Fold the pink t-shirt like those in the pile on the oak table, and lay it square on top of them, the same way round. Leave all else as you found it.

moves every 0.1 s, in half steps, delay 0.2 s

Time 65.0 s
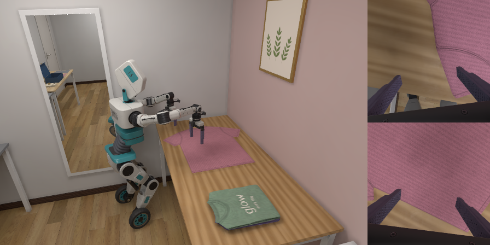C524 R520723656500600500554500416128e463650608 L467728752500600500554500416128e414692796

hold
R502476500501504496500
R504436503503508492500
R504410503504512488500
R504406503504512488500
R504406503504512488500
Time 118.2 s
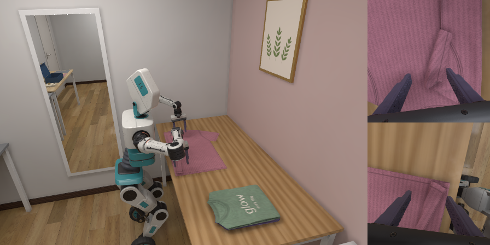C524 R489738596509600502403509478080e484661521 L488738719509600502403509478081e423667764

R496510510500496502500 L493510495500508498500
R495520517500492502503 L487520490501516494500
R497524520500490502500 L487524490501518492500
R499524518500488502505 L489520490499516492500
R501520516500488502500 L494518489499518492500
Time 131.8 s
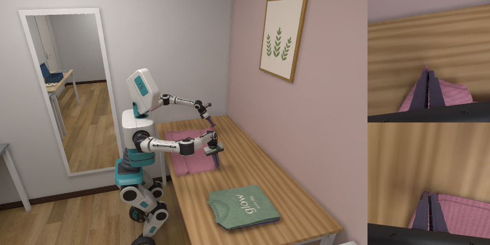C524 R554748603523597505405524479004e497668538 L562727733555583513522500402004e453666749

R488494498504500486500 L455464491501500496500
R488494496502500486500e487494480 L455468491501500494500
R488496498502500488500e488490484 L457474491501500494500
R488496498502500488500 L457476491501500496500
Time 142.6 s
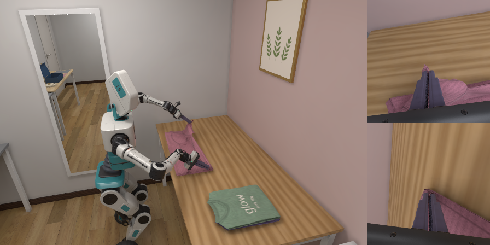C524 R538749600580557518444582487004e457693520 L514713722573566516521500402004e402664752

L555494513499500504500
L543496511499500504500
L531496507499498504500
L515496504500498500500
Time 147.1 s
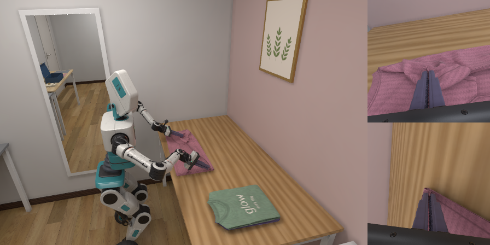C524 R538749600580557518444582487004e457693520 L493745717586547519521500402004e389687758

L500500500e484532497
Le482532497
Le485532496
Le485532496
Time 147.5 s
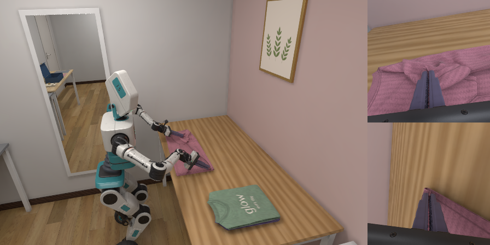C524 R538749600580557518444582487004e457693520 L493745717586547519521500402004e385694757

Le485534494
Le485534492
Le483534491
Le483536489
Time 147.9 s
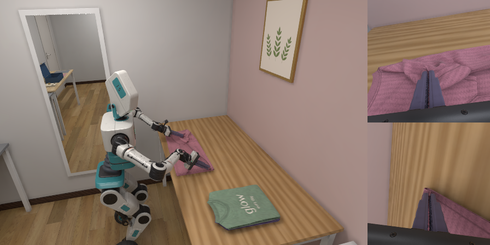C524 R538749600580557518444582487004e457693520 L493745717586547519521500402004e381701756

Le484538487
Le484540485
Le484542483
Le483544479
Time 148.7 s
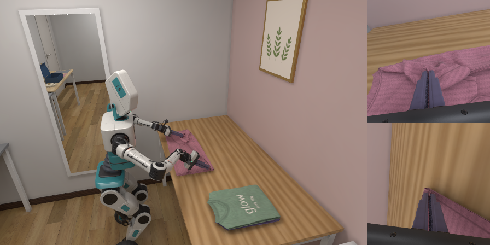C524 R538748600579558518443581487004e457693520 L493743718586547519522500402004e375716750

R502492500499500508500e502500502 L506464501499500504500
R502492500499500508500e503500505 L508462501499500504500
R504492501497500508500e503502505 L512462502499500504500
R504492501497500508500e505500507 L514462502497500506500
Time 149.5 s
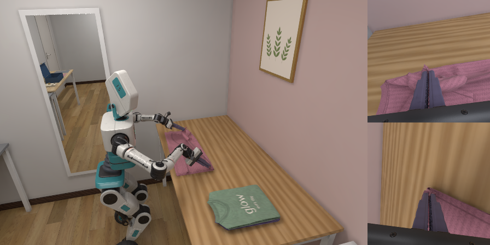C524 R539745601571569516433572485004e459692522 L497727718582554519522500402004e385712751

R514494502496500515500 L543452509497500506500
R516494503495500517500 L549452512497500506500
R517494505497500520500 L555458513499500506500
R517496505497502518500 L559466513499500506500
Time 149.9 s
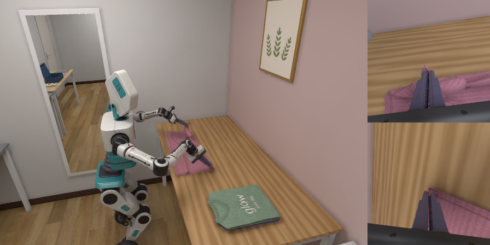C524 R542744601561578514424563482004e462689527 L506717720580558518522500402004e397709749

R516500503495502517500 L561478512499500506500
R516502503496500515500 L559490513499498506500
R515502504498500514500 L559500513499498504500
R515502504498500514500 L561502514500500502500
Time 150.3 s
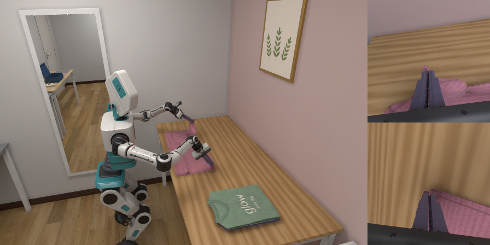C524 R546744602550586511416552481004e466687534 L519712723576562517522500402004e410706743

R516502503496500514500 L561504514500500502500
R514500502496500512500 L563504514499500504500
R514502502496500512500 L563506514499500504500
R514502502498500514500 L559506513499500504500
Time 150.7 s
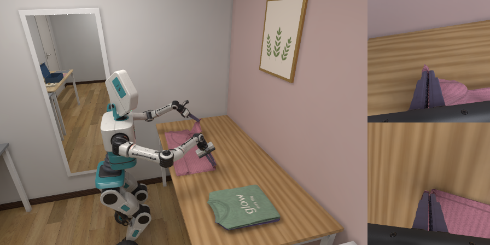C524 R549744603542590509412543480003e469686542 L533713726574565517522500402004e419703737

R512504504498500512500 L556510515
R510502504496500510500 L556516515
R510504502496500510500 L557526513
R512504502498500510500 L555536513
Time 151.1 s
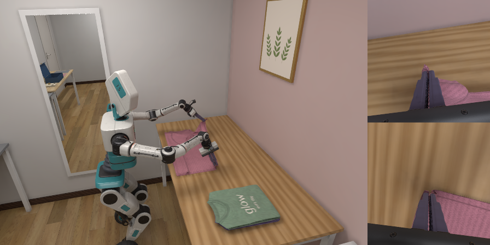C524 R551745603533594508408534479003e471684550 L545715729572567516521500402004e428699730

R510506502498500510500 L549542512
R508504501496500510500 L545544511
R508504501496500510500 L539542510
R506504501497500508500 L535538510
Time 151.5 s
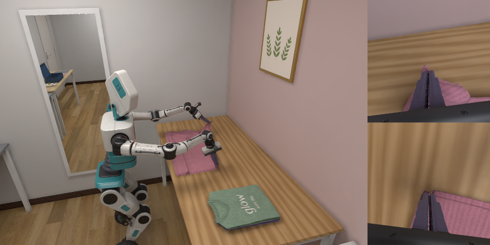C524 R554746604526596506406527479003e473683559 L556723732573567516521500402004e434697722

R506506501497500506500 L529534509501498496500
R506504501499500506500 L525532508
R506504503499500506500 L521534507503500496500
R506504501497500506500 L519530505
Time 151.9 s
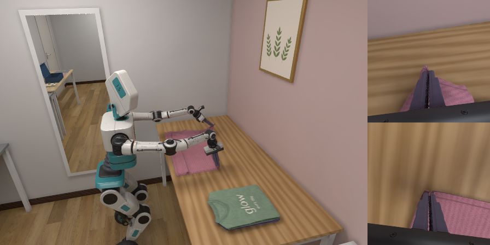C524 R555747604520598505405521479003e473682569 L563731733573566516522500402004e439694714

R500504500497500506500e490486577 L519526505501500496500
Re493492543 L514524504e528450440
L504520501e523452447
L499512496502498500500
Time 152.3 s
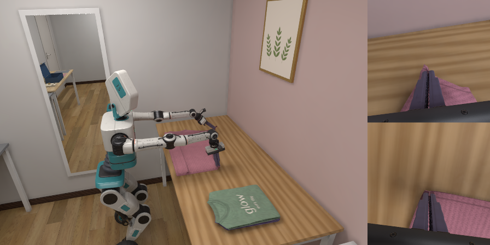C524 R555748604517598504404517478003e471680582 L567737734575564516521499402004e444687705

hold
hold
hold
hold
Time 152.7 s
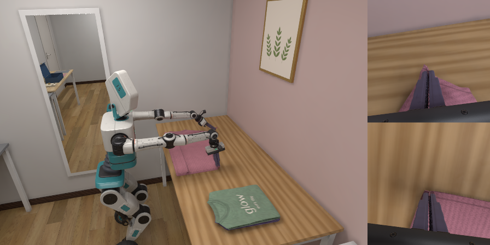C524 R555748604517598504404518478003e471680583 L567739734575564517522500402004e445684701

L500500502
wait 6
L500498500
R500498500500500498500e508506465 L502488502
R498498500e508510435 L502486502
R497500495502500498500
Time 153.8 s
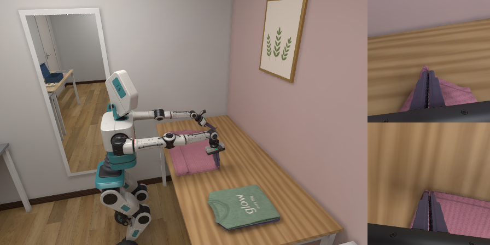C524 R555748604517598504404518478003e472680580 L567738734575564517522500402004e445684701

hold
hold
hold
hold
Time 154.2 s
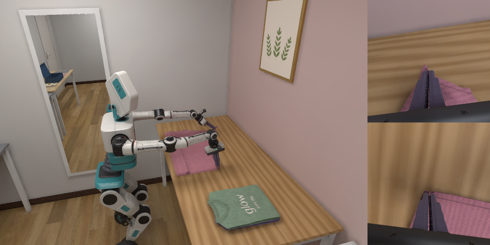C524 R555747604519598505404519478003e473681573 L567737734575564517522500402004e445683701

hold
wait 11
L502492502e485542532
R498498500500500498500 L494486501e473584554
L485484504e471578544
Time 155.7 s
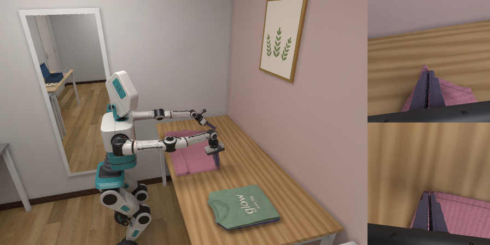C524 R555747604519598505404519478003e473681573 L567737734575564517522500402004e444687703

R498498500500500498500 L484484497500500498500e480552525
L488484496
R498500500500500498500 L490484498
R496500499500500498500 L488482498500500498500
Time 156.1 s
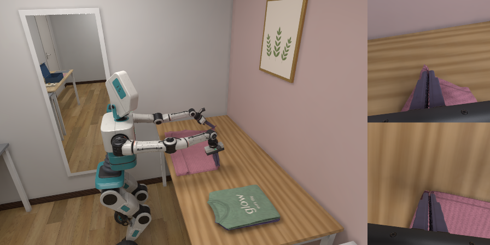C524 R555747604520598505405521478003e473681569 L564733734575564517522500402004e440699710

R496498497501500496500 L475472494
R494496499501500494500 L460462494500500498500
R492494499501502492500 L453458492499500496500
R490494498502500490500 L451460492
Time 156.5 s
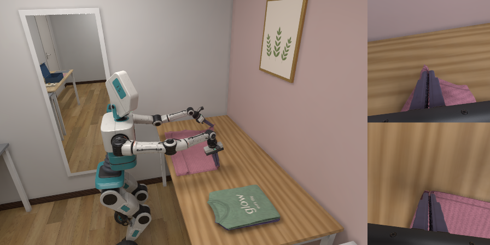C524 R554747604523597505405524479003e473682563 L560728733576563518522501403004e435706715

R490494498504500490500 L447464491500502498500
R488494496504500488500 L443464491501502496500
R488494498504500488500 L441466491501500496500
R486496496502500488500 L439470490501500496500
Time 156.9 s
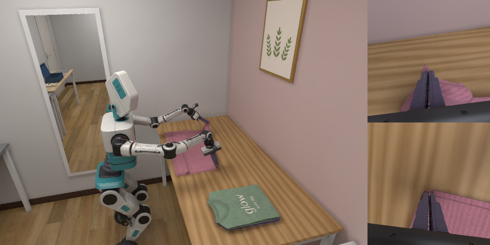C524 R552745604531595507407531480003e472683552 L548719731578560517522500402004e428714722

R486496496502500488500 L439480488501500496500
R484498497504500486500 L437490488501500496500
R484498497504500486500 L437498488501500496500
R483498495502500486500 L437504488501500496500
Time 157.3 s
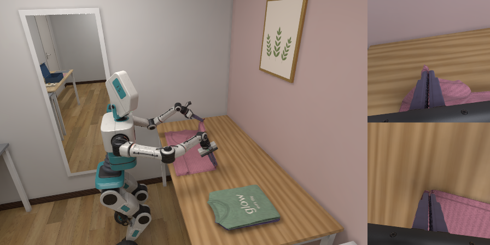C524 R549744603540591508411541480003e469683542 L535713729580557518522500402004e419720727

R485498496503500484500 L437508488501500496500
R483500495504500485500e484500461 L439512488
R482500497504500485500 L441514489501500496500
R484498497504500485500 L443518487501500496500
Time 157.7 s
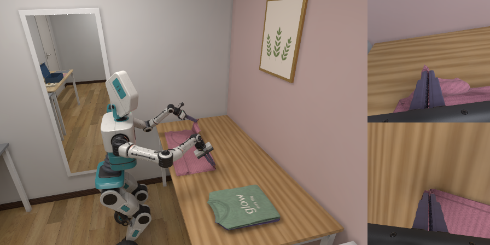C524 R546744602550586511416551481003e466684534 L521714727582554519522500403004e409727730

R486502496502500486500 L445526487501500496500
R486502496503500484500 L449534488501500496500
R486504498503500484500 L451540490501500494500
R486504498504500485500 L455542491501500494500
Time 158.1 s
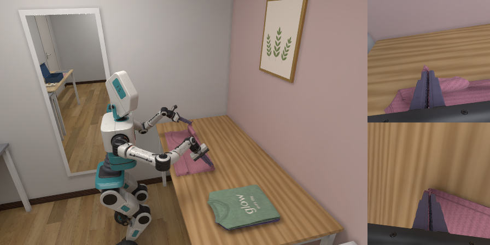C524 R542744601559579513422561483003e463686528 L508719724584551519522500402004e396733732

L473528494
R498500500501500496500
hold
hold
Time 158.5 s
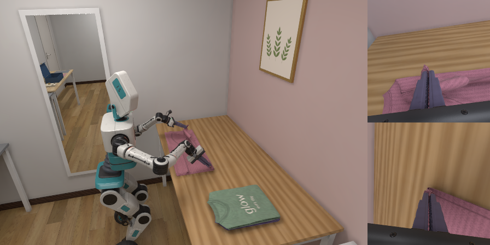C524 R540745601566574515428568484003e461688525 L500726722586548519522499402004e386737732

hold
hold
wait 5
R498502498501500496500 L490512498
R496504497501500492500 L483526495
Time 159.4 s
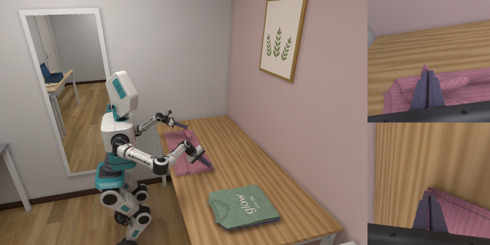C524 R540745601566573514428568484003e461688525 L501726722585549519522499402004e387737732

R494506497502500488500 L477536494502500498500
R494506499504498488500 L477538494
R494508499504498486500 L478540497
R496508497502500486500 L480540497500500498500
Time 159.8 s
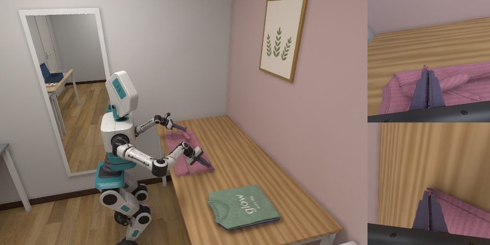C524 R539746600571568516433573485003e459690522 L496733721586548519522500402004e378740731

R496510497502500486500 L485538496
R498510500504500488500e487528492 L488534498
R498510500504500490500e487532494 L492528499
R498508500502500490500e490524496 L494522499
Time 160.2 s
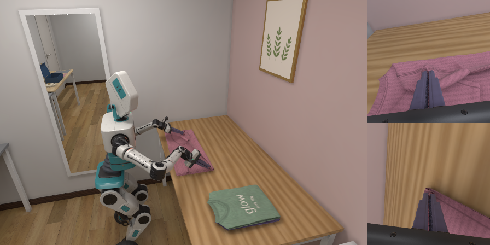C524 R538748600577561518441579487003e457695520 L493741720586547519522500402004e370742729

R500504500e494514497 L496514499
hold
hold
hold
